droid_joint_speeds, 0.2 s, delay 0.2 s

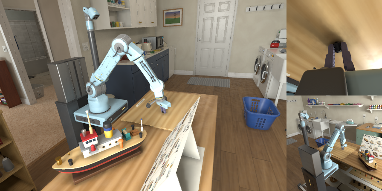R joints 9 38 22 116 -18 23 -45, 532 92 863, 11 18 -98, 85 -53 0, 15. Torso joints 506. Base. Camera 840 -836 1390, -40 83 -39, 91 41 -6

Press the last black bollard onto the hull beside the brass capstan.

[0.05, -0.23, 0.01, -0.01, 0.02, 0.30, -0.01, 1.00, 0.000, 0.000, 0.000, 0.00]
